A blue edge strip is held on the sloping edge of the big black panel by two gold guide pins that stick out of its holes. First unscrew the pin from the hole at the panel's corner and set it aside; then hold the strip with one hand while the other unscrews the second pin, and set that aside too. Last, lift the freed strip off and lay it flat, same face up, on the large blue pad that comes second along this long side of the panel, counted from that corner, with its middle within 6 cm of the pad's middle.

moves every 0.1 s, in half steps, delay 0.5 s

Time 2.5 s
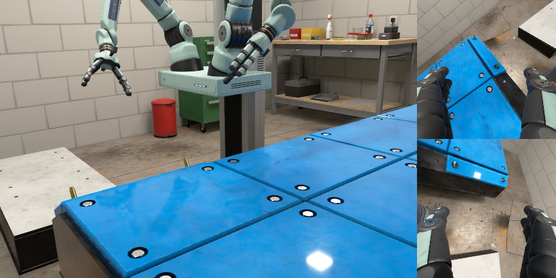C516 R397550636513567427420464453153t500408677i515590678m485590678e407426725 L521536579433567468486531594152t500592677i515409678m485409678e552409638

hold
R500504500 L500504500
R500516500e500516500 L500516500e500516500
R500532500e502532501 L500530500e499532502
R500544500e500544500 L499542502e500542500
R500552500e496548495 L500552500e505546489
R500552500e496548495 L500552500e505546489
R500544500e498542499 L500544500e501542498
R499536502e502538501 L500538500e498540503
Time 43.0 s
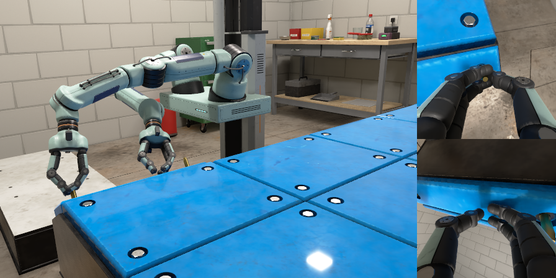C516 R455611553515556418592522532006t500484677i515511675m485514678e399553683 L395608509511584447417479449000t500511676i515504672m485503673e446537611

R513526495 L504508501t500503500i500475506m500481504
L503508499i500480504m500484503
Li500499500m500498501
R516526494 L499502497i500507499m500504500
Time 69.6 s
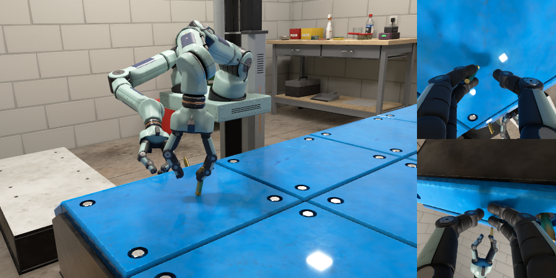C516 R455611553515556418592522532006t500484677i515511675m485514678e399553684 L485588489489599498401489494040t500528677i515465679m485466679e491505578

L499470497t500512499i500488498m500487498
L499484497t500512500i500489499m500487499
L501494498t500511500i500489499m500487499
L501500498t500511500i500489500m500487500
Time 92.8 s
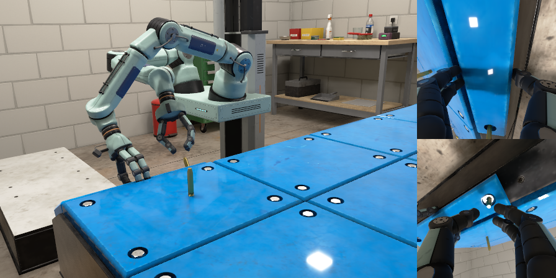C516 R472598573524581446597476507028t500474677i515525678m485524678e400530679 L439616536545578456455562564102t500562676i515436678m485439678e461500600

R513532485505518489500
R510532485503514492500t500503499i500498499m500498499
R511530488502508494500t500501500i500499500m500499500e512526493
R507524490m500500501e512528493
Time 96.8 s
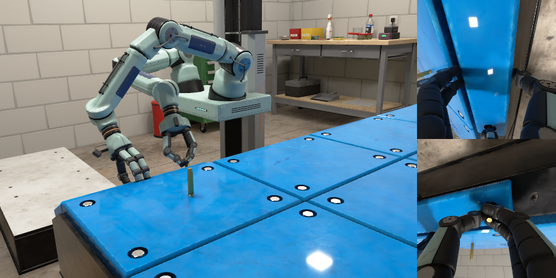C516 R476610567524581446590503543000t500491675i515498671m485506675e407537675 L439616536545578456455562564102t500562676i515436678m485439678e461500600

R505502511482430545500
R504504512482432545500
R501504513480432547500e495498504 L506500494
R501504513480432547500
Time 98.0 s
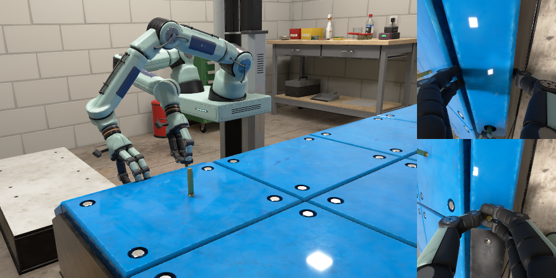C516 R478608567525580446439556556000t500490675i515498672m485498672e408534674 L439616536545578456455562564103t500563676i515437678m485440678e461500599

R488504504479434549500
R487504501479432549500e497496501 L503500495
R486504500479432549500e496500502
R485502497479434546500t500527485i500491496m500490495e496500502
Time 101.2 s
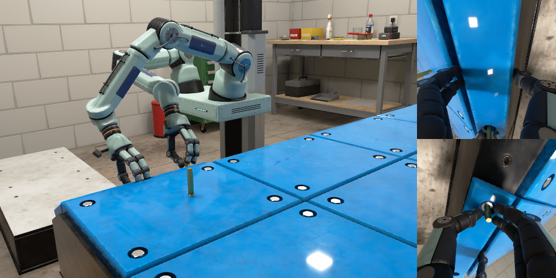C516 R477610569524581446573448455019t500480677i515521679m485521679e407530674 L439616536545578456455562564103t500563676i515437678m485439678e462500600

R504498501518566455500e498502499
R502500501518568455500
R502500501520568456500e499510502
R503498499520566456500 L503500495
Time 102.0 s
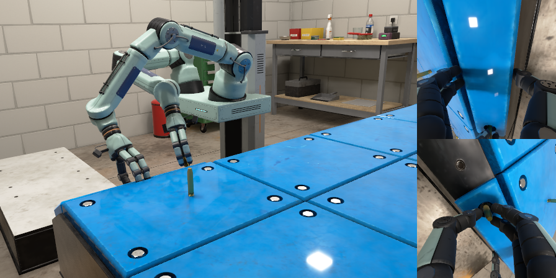C516 R477610569524581446480450416016t500480677i515519679m485519678e407531674 L439616536545578456455562564103t500563676i515437678m485439678e462500600

R503500499520566456500
R501498498518568455500
R501498498518568455500e500506500
R499498497520566456500
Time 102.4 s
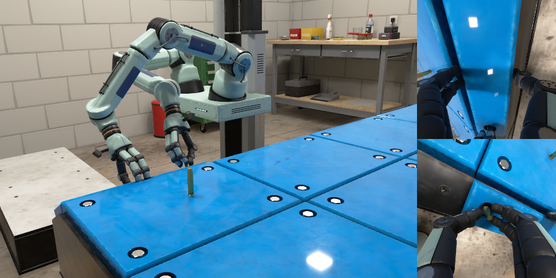C516 R477609569524581446429477434016t500480677i515519679m485519678e407532674 L439617536545578456455562564103t500563676i515437678m485439678e462500600

R499500497520566456500
R498500499520568456500e500506500
R498498499518568455500
R500498500518566455500
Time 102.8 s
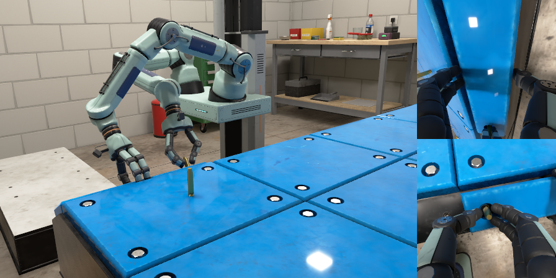C516 R478609569524581446404513476016t500480677i515519679m485519678e407533674 L439617536545578456455562564103t500563676i515437678m485439678e462500600

R499498497520566456500e499506502
R498500499520568456500
R498500499520568456500
R498500499520566456500e499504502
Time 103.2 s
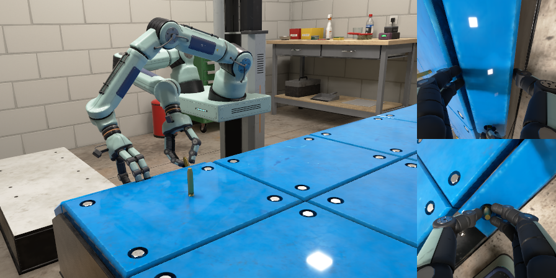C516 R478609568524581446415544528016t500480677i515519679m485519678e407534674 L439617536545578456455562564103t500563676i515437678m485439678e462500600

R498500499520566456500
R497502501520568456500
R497502501520568456500e500506500
R498500499518566455500
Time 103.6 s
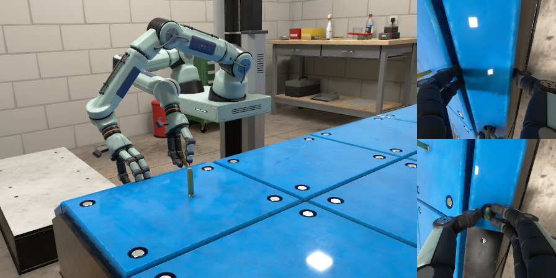C516 R477609568524581446457559569016t500480677i515519679m485519678e407534674 L439617536545578456455562564103t500563676i515437678m485439678e462500600

R497500501518566455500
R499500502520568456500e500508500
R499500502520568456500
R499502502520566456500
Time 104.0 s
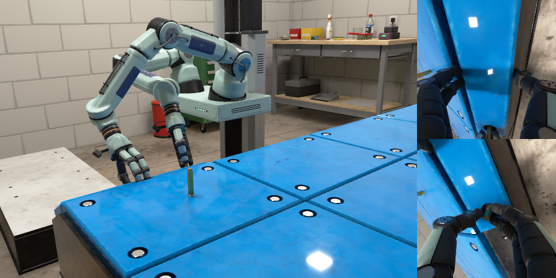C516 R477609568524581447516551584016t500480677i515519679m485519678e407535674 L439617536545578456455562564103t500563676i515437678m485439678e461500599

R499502502520566456500t500502500i500497500m500499500
R500502500520568456500t500505500i500494500m500495500e500508500
R502500501520568456500t500505500
R501500503519564457500t500505500i500494499m500495500
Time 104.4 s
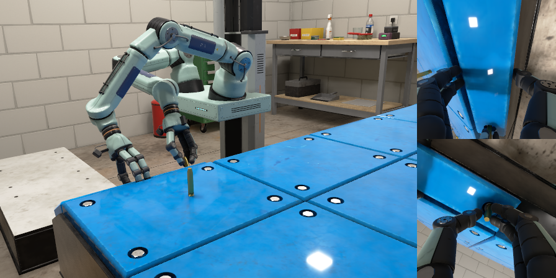C516 R477609568524581446569525568016t500480677i515519679m485519678e407537675 L439616536545578456455562564103t500563676i515437678m485439678e461500599

R499500502516554462500t500505500i500494499m500495500e495504504
R499502502512540472500t500501500i500494500m500495500
R500502500506522487500i500500499m500495500
R500500500t500502499i500499499m500497499
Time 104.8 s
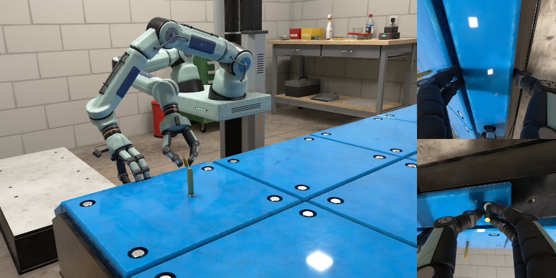C516 R476609568524581446596489527011t500483677i515515679m485516678e406538675 L439617536545578456455562564103t500563676i515437678m485439678e461500599

R500500500500500500500t500512495i500493497m500494497
R500500500498492503500t500521490i500485494m500487493
R503498499493476517500t500523489i500483493m500484493e504502498
R506496499488458528500m500484493
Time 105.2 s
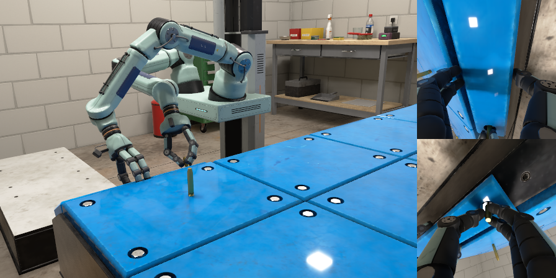C516 R476609568525581446593465490004t500485677i515511679m485512679e406538675 L439617536545578456455562564103t500563676i515437678m485439678e462500600

R507496500483442537500t500523488i500488494m500482492
R507496500481434543500t500525486i500489494m500480490e500496500
R508496503480432544500t500528484i500488493m500478489
R508496503480430544500
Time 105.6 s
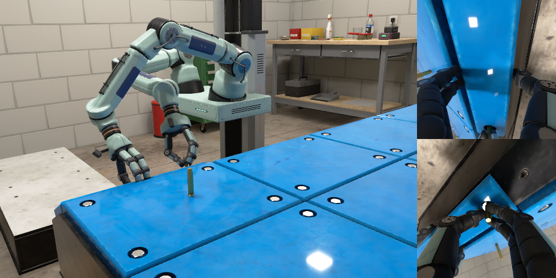C516 R476610568524581446594467493000t500489676i515506676m485510678e406538675 L439617536545578456455562564103t500563676i515437678m485439678e461500599

R508498506480430547500i500488494e500492500
R507498507480432547500e500494500
R507498507482432545500e499494502
R506500506482430545500e499492502
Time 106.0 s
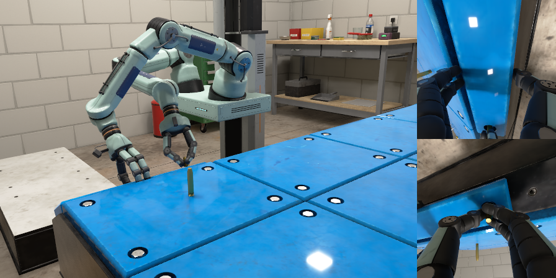C516 R476609568524581446593496536000t500489676i515499674m485510677e406537675 L439617536545578456455562564103t500563676i515436678m485439678e461500600

R504500508480430547500e501494498
R504502508480432547500e501496498
R503502509480432547500
R502502508480432547500
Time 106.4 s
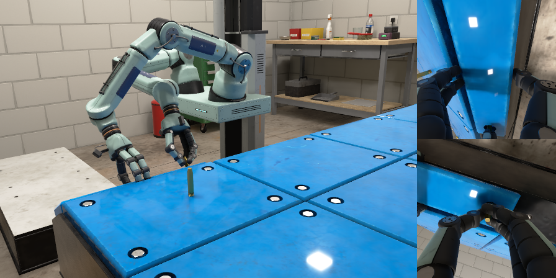C516 R476609567524581446560531573000t500489676i515498674m485509677e407536674 L439617536545578456455562564103t500563676i515437678m485439678e462500600

R502504508480432547500
R499504509480432547500e499496502
R497504508479432549500e497500501
R497504508479432549500e496498502
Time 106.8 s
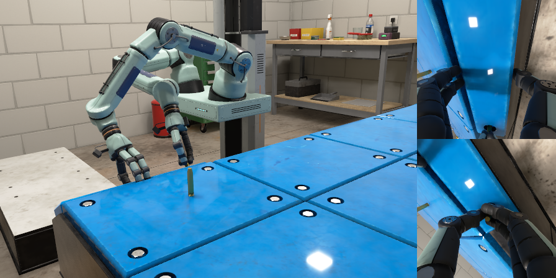C516 R477608567525580446505555584000t500488676i515498674m485508676e407535674 L439617536545578456455562564103t500563676i515436678m485439678e462500600

R496504507479434549500 Li500503501m500505500
R494504506479434549500 Lt500489501i500504501
R494504506477434549500
R492504504477434549500e499494502
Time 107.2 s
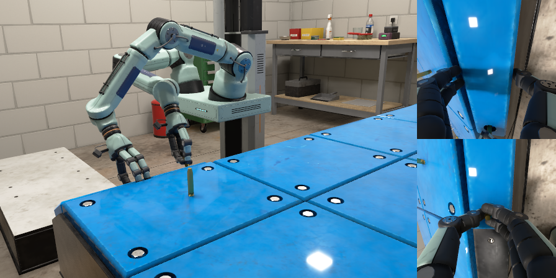C516 R478608567526580447448558562000t500489676i515499674m485508676e407534674 L439616536545578456455562564103t500564676i515437678m485439678e461500599

R491504503477434549500e495498504
R492504502478434548500e494500506
R490502501476434547500 Lt500489500
R488502499476434547500
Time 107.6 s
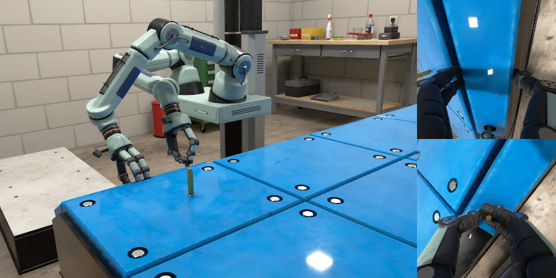C516 R478608568526581448410540517000t500489676i515499675m485508676e408533674 L439617536545578456455562564103t500563676i515437679m485439678e462501600

R487502498478434548500t500527485i500486492m500489495
R488500497478434548500e499496502 Le499500497
R489498495478434548500e497498501
R490498493478434548500e501496498
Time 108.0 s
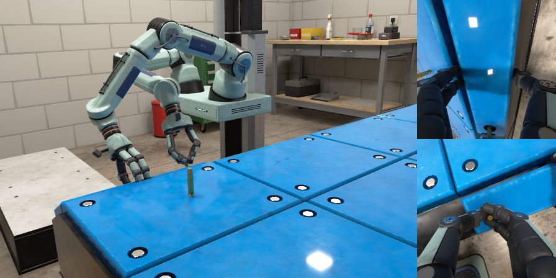C516 R479609569526581448406508466000t500491675i515500675m485499673e408533674 L439617536545578456455562564103t500563677i515436679m485439677e462500600

R491496492478432548500e500494500
R491496492478432548500e501494498
R494494491477434545500m500489494e501498498
R497494491477432545500e502498497
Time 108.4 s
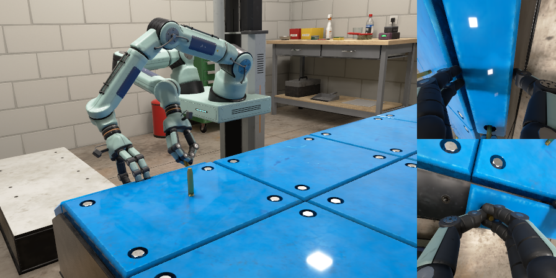C516 R478609570525581447437472427000t500491675i515500674m485499673e407532674 L439616536545578456455562564103t500563677i515437679m485439677e461500600

R499494490479432546500e505496496
R501494491478432548500e505496496
R503494492477434545500t500526485i500488493m500490494e505496496
R503494495482442538500t500516492i500497498m500499499e504498498
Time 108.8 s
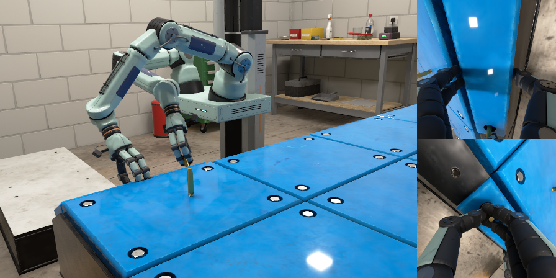C516 R477610570525581447492447415000t500491675i515500674m485499673e407531674 L439616536545578456455562564103t500563677i515436679m485439677e461500600

R503496495485456529500t500499499i500511503m500512503
R505496496492476516500t500490501i500519504m500519504
Rt500488501i500521505m500521505
Rt500490502i500523506m500522506
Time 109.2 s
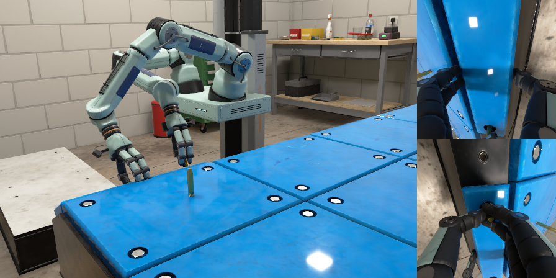C516 R476610569524581447550443435000t500491675i515499674m485499673e407531674 L439617536545578456455562564103t500563677i515436679m485439677e461500600

Rt500496501i500524507m500522506
Ri500525507m500522506
Ri500524506m500518504
R500500500i500503501m500501500 L503500495
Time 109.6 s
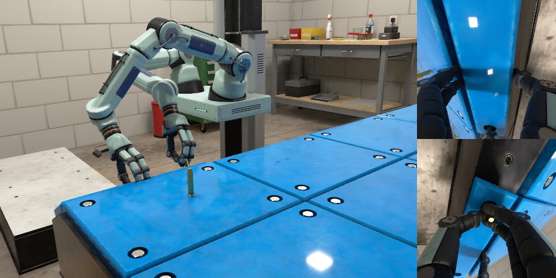C516 R475610569524581447574449455000t500486675i515503673m485504673e406531675 L439617536545578456455562564103t500563677i515436679m485439677e461500600

Ri500492499m500492499
Rt500501500i500489498m500490498
hold
hold
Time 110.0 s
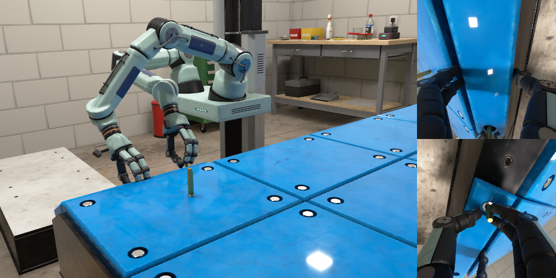C516 R477609569524581447574449456024t500479677i515525679m485526680e407530674 L439616536545578456454562564103t500564677i515437679m485439677e462500600

R496500499
Rm500499500
hold
R502500501
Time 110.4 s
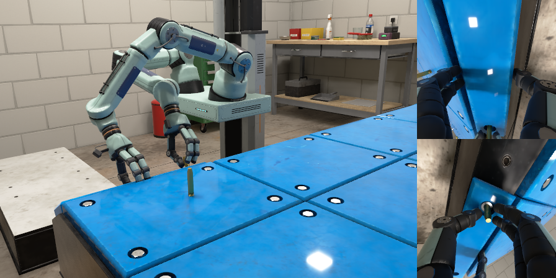C516 R477609569524581447574449456019t500480677i515521679m485521679e407530674 L439616536545578456454562564103t500564677i515437679m485439677e462500600

hold
hold
R500500500504514491500
R500500500509532480500
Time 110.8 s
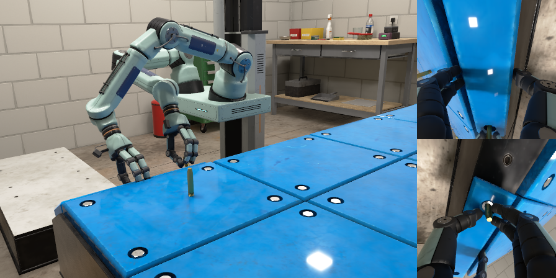C516 R476609569524581447574449456016t500480677i515519678m485519678e407530674 L439617536545578456455562564103t500563677i515437679m485439677e462500600

R502500501514548468500
R503500502518560459500e497506501
R502500501518566455500
R502500501518568455500
R503498499520566456500e500502500
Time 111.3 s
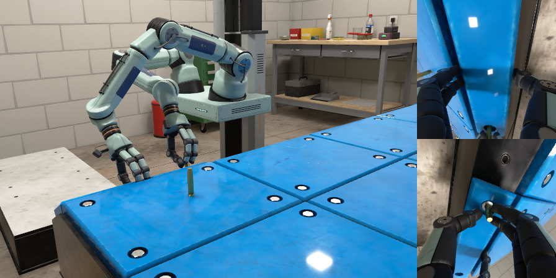C516 R476609569524581446564445446016t500480677i515519678m485519678e407530674 L439617536545578456454562564103t500563677i515437679m485439677e461500600

R504498501520566456500
R502500501520568456500e498506499
R503500499520568456500
R503500499520566456500
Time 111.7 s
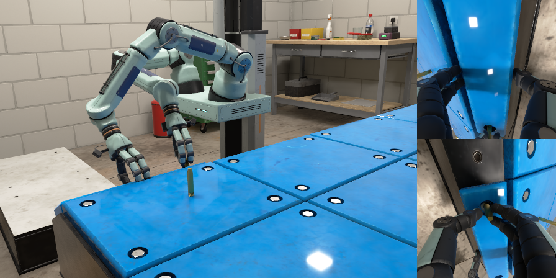C516 R476609569524581446513442419016t500480677i515519678m485519678e407530674 L439617536545578456454562564103t500563677i515437679m485439677e462500600

R501498498518566455500e499506502 Le499500497
R501498498518568455500
R501498498520568456500e499508502
R501498498520566456500
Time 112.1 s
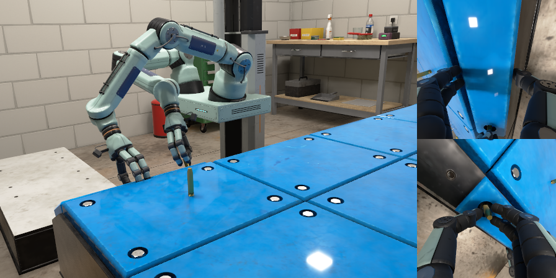C516 R477609569524581447455461420016t500480677i515519678m485519678e407531674 L439617536545578456454562564103t500563677i515437679m485439677e462500600

R501500498520566456500
R499498497520568456500e500502500 Le499500497
R501498498520568456500
R498500499520568456500
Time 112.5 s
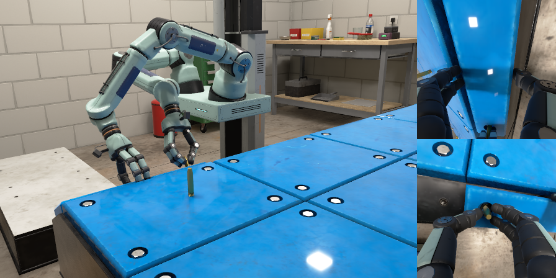C516 R477609569524581446413493450016t500480677i515519678m485519678e407532674 L439617536545578456454562564103t500563677i515437679m485439677e462500600

R498500499518566455500e496506502
R498500499518566455500
R498500499520568456500e499508502
R499496497519568457500
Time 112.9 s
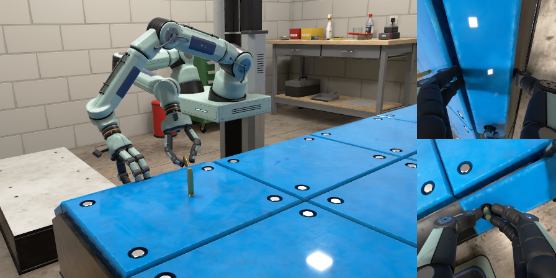C516 R477608569524581447404528500016t500480677i515519678m485519678e407533674 L439617536545578456454562564103t500563677i515437679m485439677e461500600

R498500499520566456500
R498502499520566456500e499506502
R497500498520568456500
R498500499520568456500
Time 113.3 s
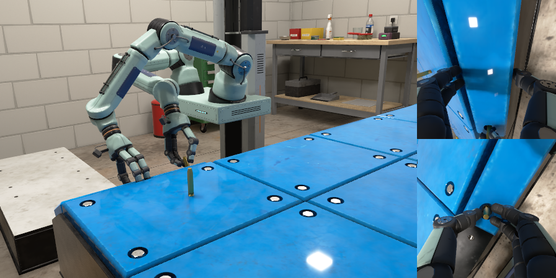C516 R477608568525581446431553549016t500480677i515519678m485519678e407534674 L439616536545578456455562564103t500563677i515436679m485439677e462500600

R499500502520566456500e500506500
R499500502518566455500
R497502501518568455500
R500502500520568456500e501506498
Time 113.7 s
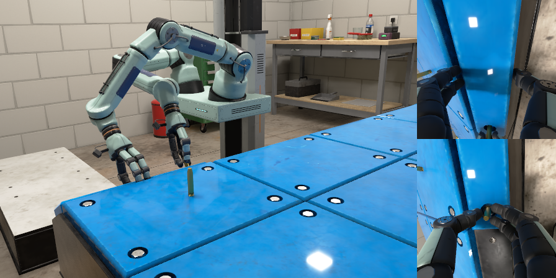C516 R477608568524581446483558580016t500480677i515519678m485519678e407534674 L439617536545578456455562564103t500563677i515437679m485439677e461500600

R500500500520566456500
R499500502520566456500
R497498501520568456500e500506500
R499502502520568456500t500503500i500497500m500497500
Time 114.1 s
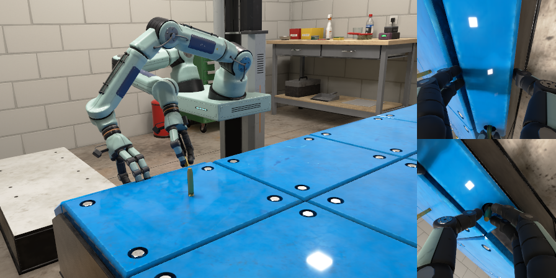C516 R476609568525581446542541581016t500480677i515519678m485519678e406535675 L439617536545578456454562564103t500563677i515437679m485439677e461500599

R499502502520566456500t500505500i500495500m500495500
R501502503520566456500t500505500i500495500m500494500e500506500
R499500502518562459500t500505500i500495500m500494500
R499502502515554464500t500505500i500495500m500494500
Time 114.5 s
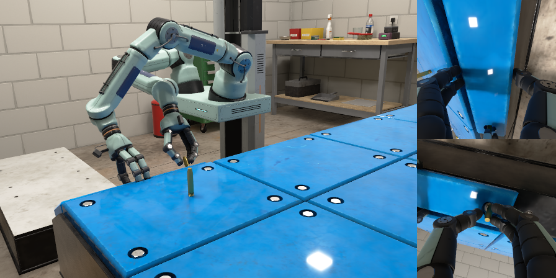C516 R476608568524581446585509552016t500480677i515519678m485519678e406536675 L439617536545578456455562564103t500563677i515437679m485439677e461500600

R499502502510536478500t500506500i500495500m500500499
R500500500504514491500t500506497i500495498m500494497
R500500500501502498500t500516491i500487494m500485493
Rt500520488i500484492m500482492
